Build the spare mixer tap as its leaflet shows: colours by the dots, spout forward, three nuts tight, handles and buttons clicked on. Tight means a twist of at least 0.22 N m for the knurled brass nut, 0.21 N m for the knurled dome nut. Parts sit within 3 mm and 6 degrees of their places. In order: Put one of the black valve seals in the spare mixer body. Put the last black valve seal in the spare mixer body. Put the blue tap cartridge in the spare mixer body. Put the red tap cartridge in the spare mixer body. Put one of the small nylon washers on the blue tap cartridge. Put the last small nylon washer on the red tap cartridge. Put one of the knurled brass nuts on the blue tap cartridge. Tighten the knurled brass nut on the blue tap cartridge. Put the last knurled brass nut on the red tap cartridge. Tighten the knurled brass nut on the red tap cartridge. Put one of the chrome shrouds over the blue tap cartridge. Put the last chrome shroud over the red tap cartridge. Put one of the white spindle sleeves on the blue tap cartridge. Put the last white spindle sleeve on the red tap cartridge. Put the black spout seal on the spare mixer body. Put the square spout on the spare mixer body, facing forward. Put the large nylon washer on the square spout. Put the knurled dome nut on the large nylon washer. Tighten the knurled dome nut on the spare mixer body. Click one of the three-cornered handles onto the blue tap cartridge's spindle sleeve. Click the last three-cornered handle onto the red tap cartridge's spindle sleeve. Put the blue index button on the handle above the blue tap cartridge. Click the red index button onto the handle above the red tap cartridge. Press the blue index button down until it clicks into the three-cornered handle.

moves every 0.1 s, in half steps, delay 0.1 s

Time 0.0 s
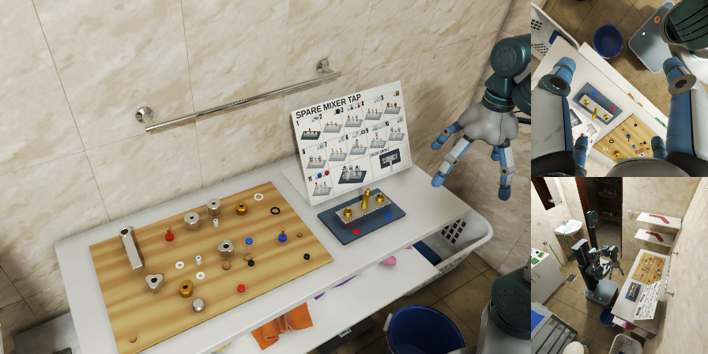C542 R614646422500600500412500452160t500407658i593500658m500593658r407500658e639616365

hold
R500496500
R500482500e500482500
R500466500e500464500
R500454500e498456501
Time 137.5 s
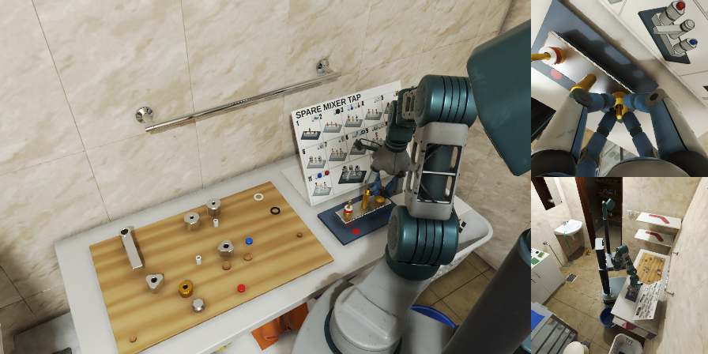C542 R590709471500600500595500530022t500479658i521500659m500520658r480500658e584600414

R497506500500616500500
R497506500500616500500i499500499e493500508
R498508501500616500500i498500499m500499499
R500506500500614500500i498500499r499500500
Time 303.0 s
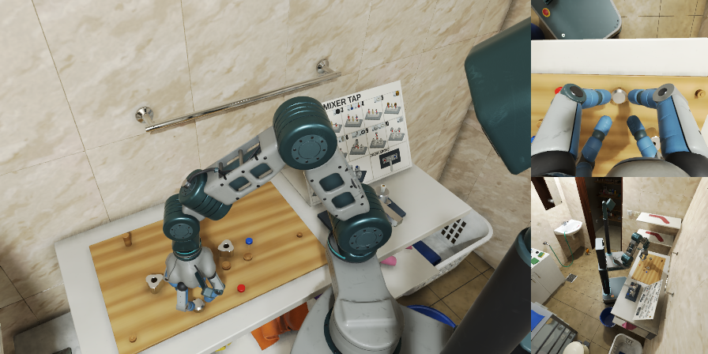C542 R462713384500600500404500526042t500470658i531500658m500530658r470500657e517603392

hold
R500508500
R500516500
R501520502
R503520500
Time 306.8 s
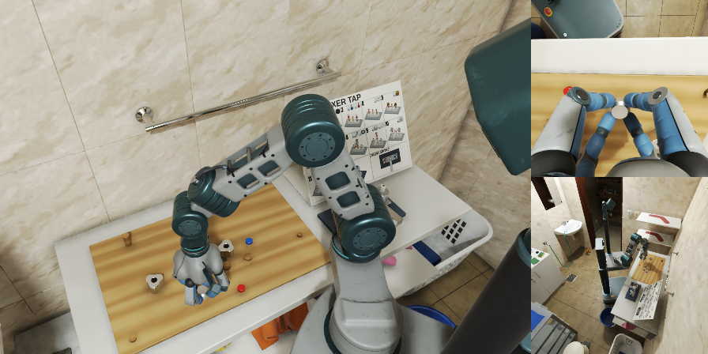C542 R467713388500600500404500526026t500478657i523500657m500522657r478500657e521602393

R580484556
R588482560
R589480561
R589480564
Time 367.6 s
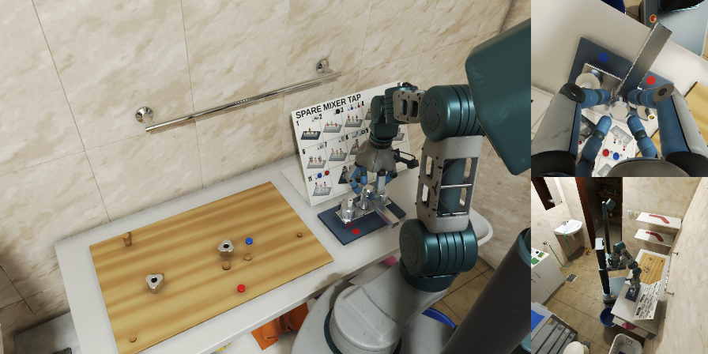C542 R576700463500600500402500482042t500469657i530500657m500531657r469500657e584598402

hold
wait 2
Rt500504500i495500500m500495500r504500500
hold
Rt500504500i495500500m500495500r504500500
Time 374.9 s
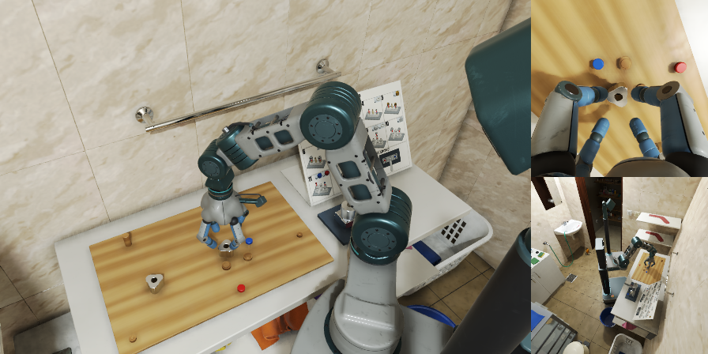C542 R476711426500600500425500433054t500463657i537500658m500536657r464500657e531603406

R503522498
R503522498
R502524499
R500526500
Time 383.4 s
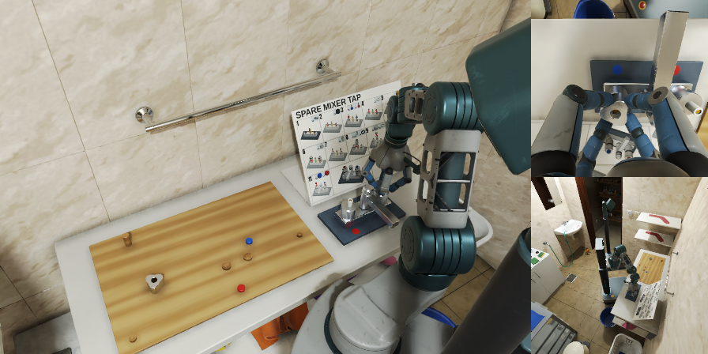C542 R589705470501600500403500525029t500474656i522500656m500522656r473500657e587601409

R500494500t499522489i474497485m494471482r537497476
Rt499522489i474497485m494471482r537497476
Rt499522489i474497486m493471483r537497476
Rt499522489i475497486m493471483r537497476
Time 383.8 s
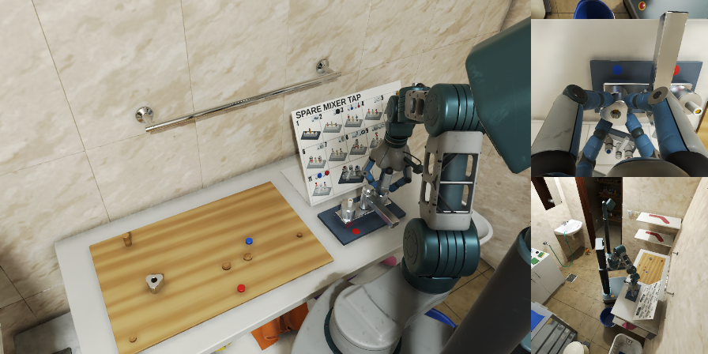C542 R589705470500600500403501525029t500474656i522500656m500522656r473500657e588601409

Rt499511495i487498493m497484492r521498490
Rt500499500i500500499m500500499r499500500
Rt500498500i502500500m500502500r498500500
Rt500496500i504500500m500504500r496500500
Rt500492500i512500500m500511500r492500500
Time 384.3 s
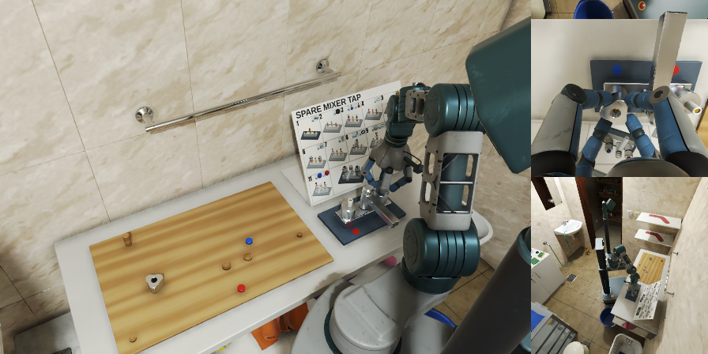C542 R589704470500600500403500525035t500471657i525500657m500525657r470500657e588601409

Rt500491500i512500500m500511500r492500500
Rt500495500r496500500
Rt500499501i503500501m500504501
R499496498
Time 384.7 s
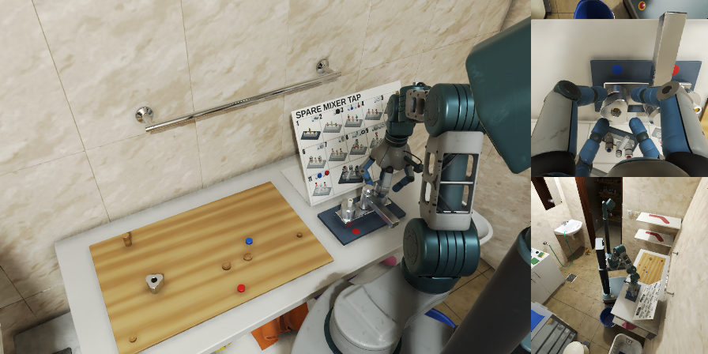C542 R589704470500600500403500525054t500463657i536500657m500536657r463500657e588601409

R500488500
R500478500
R500472500
R496464498
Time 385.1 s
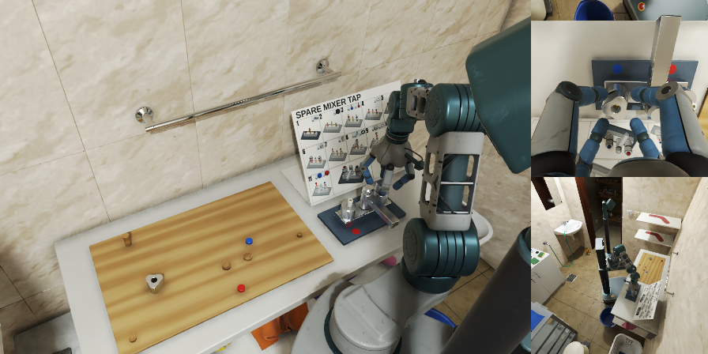C542 R589701470500600500403500525054t500464658i536500658m500537658r463500657e588600407

R489456495
R471454487
R444462474
R420478464500498500500i501500500
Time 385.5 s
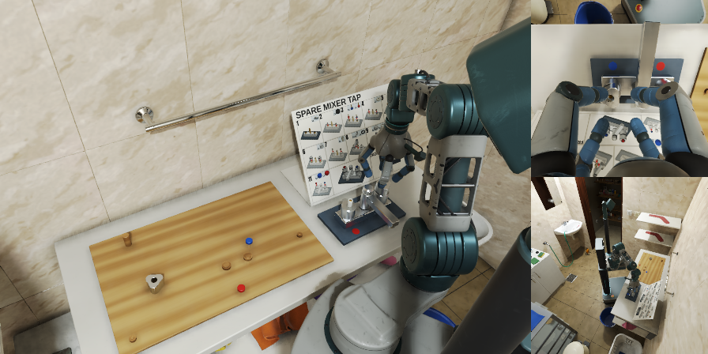C542 R585692468500600500403500526054t500464658i536500658m500537658r463500657e587598403

R407494457
R400506454498496501500
R399510453
R400510454
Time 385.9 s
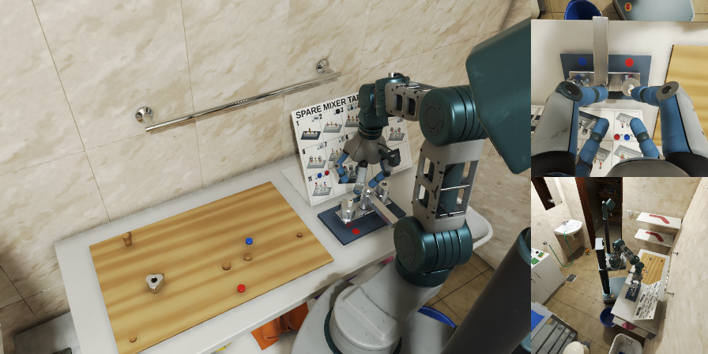C542 R565691459500600500403500524054t500464658i537500658m500537658r463500657e581595396

R400510454498498501500
R400512454498496501500
R400512454498496501500
R400510454500496500500
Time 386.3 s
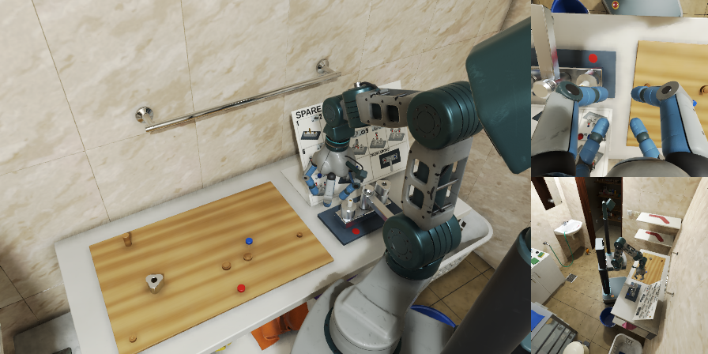C542 R543693449500600500402500522054t500464658i537500658m500537658r463500657e576594394

R400510454500496500500
R399512453498496501500
R399512453500496503500
R400510454
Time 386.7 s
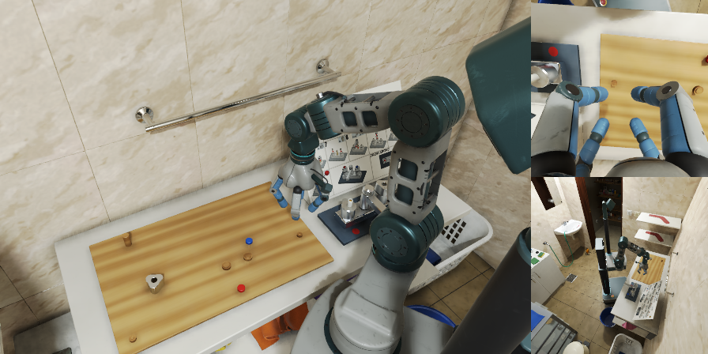C542 R522696439501600500402501519054t500464658i537500658m500537658r463500657e568594396

R400510454498496501500
R400512454498496501500e441512518
R400512454500496500500
R401510453
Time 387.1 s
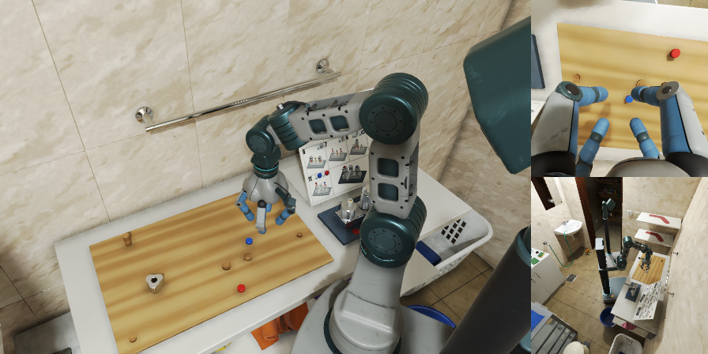C542 R500698430501600500401501517054t500464658i537500658m500537658r463500657e556595400

R399510453500496503500
R400512454500496503500
R401510456
R400512454500496500500
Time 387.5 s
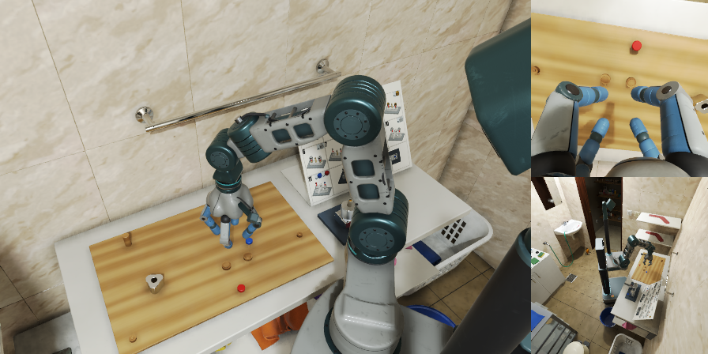C542 R479700420500600500401500515054t500464658i537500658m500537658r463500657e540598402

R399512453
R400510454
R400510454500498503500e421532491
R403512455500496503500
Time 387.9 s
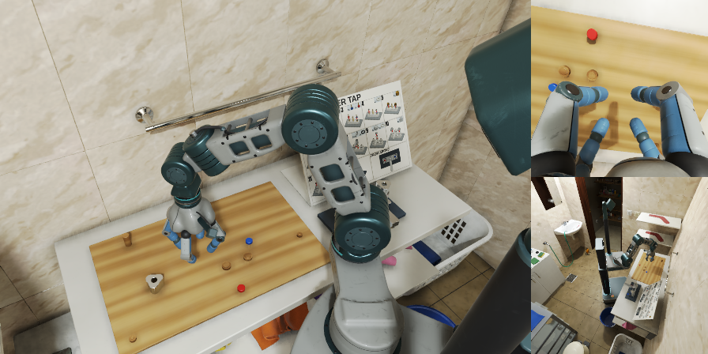C542 R457703410501600500401501513054t500464658i537500658m500537658r463500657e521602401

R407512457
R415514461501498502500
R429520467
R451524477
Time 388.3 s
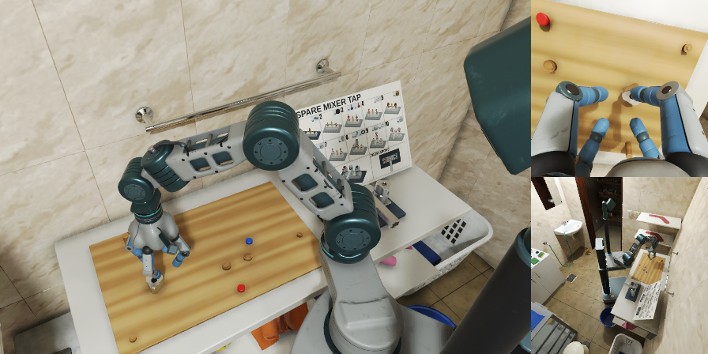C542 R438706401501600500401501511054t500464658i537500658m500537658r463500657e505609398

R471526487
R486522495
hold
R500502500
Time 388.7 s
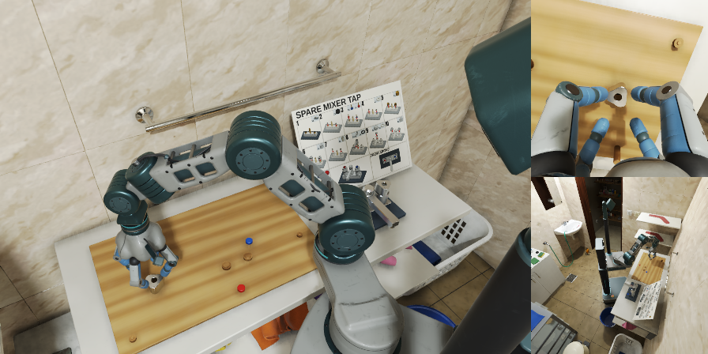C542 R432711399500600500401500511054t500464658i537500658m500537658r463500657e497613396

hold
hold
R502508499
R502518499500502500500
R502524499500504500500
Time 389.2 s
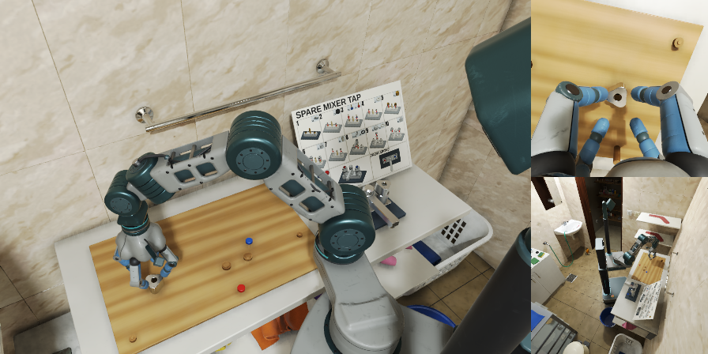C542 R432711398500600500401500511054t500464658i537500658m500537658r463500657e497613396

R502522499500504500500
R502524499
R500526500
R499526498
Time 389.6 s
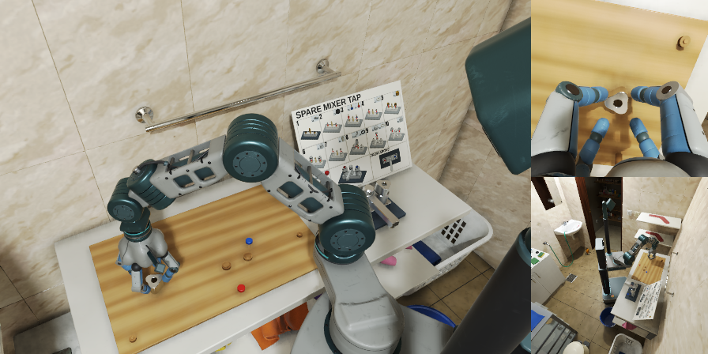C542 R433716398500600500401500514054t500464658i537500658m500537658r463500657e495615396

R500526500
R500522500
R500516500
hold
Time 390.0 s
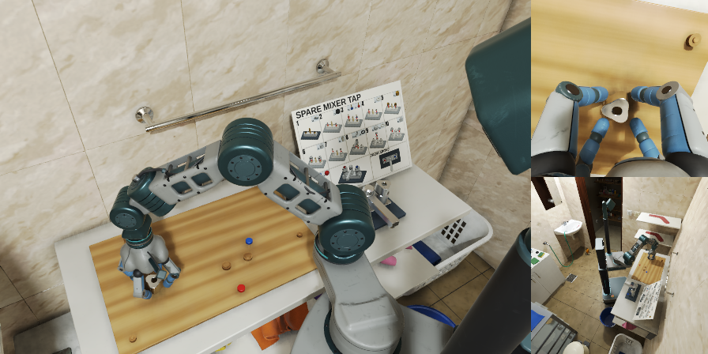C542 R433722398500600500401500513054t500464658i537500658m500537658r463500657e493617396

R500502500
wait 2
Rt500505500i494500500m500494500r504500501
hold
Rt500505500i494500500m500494500r505500500
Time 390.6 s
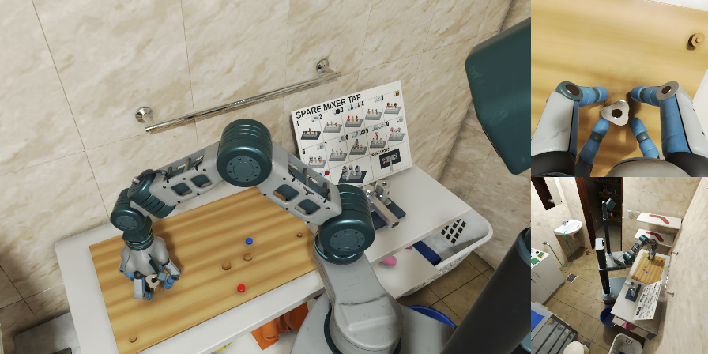C542 R433723398500600500401500513052t500465658i536500658m500536658r464500657e492617396

Rt500505500i494500500m500494500r506500500
Rt500505500i494500500m500494500r506500500
Rt500505500i494500500m500494500r505500500
Rt500506500i494500500m500494500r506500500
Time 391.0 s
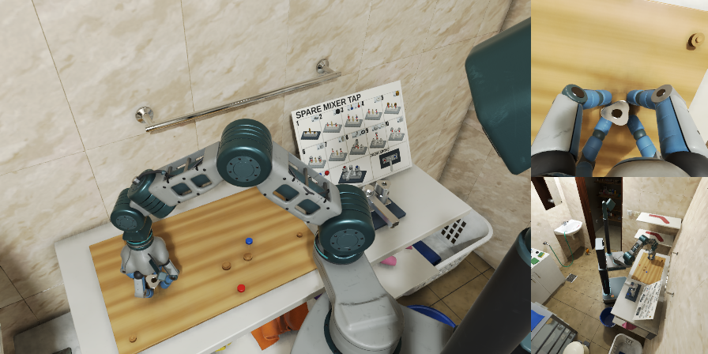C542 R433723398500600500401500513037t500472658i528500658m500528658r471500658e492617396

Rt500505498i493500497m500493497r507500497
Rt500513493i479500489m500479489r521500490
Rt500522488i467500480m500467480r533500481
R500496500t500524486i465500477m500464477r537500477
